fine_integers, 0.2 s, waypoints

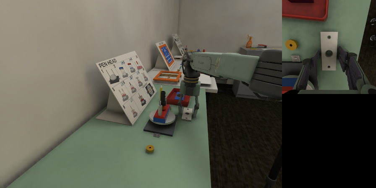R 606 -135 821, 0 0 -100, -97 25 0, 56. Camera 761 541 1186, 9 -92 -38, -100 -9 -2
60597,-13512,82097,-19226,24820,34,5598

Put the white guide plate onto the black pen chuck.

60594,-13513,81897,-19207,24821,13,5596
